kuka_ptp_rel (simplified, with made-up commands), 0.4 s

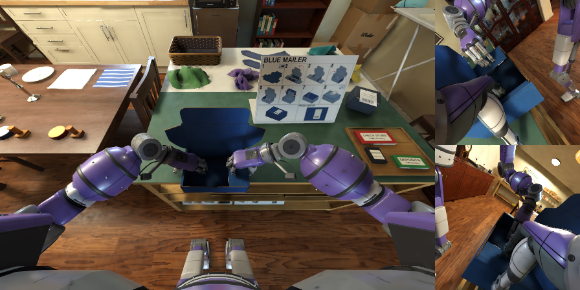R joints 28 46 -42 113 81 -57 -53, 309 -71 65, 0 20 -98, 3 98 20, 46, tips 15 -6 124, 21 54 125, 3 57 125, -12 53 122. L joints 26 42 -40 110 65 -65 -54, 329 113 19, 8 4 -100, -1 100 4, 96, tips 15 12 123, 21 -106 124, 4 -107 125, -12 -107 121. Torso joints 516. Base. Head 0 57. Camera 99 1 578, 54 0 -84, 0 -100 0

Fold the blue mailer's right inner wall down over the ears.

R: PTP_REL {A1 1.64, A2 -0.88, A3 -2.29, A4 -0.05, A5 -6.00, A6 -2.59, A7 4.38}
R: GRIP(33.6)
R: SET_thumb({thumb_x -0.1, thumb_y 8.2, thumb_z 0.8})
R: SET_index({index_x -0.9, index_y -1.2, index_z -1.4})
R: SET_middle({middle_x 1.0, middle_y -4.8, middle_z -0.9})
R: SET_ring({ring_x -0.1, ring_y -1.2, ring_z -0.8})
